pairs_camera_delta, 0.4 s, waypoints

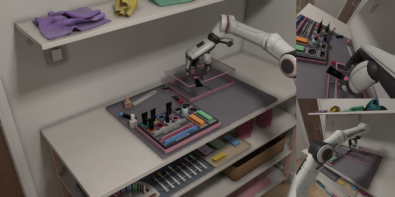R 245 -112 1689, 2 85 52, -99 10 -13, 19, tips 21 38 177, 22 95 178, 9 62 102, -14 58 91, -30 55 84. Base. Camera 931, -5 -85 -52

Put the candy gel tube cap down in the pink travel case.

position x=+28 y=+18 z=-70 rotation rx=+2.5 ry=-10.7 rz=-16.9 grip=+1 thumb thumb_x=+0 thumb_y=+0 thumb_z=+0 index index_x=+0 index_y=-1 index_z=+0 middle middle_x=+0 middle_y=+0 middle_z=+4 ring ring_x=+0 ring_y=-1 ring_z=+2 little little_x=+1 little_y=+0 little_z=+0 | base forward=+0 left=+0 turn_left=+0.0
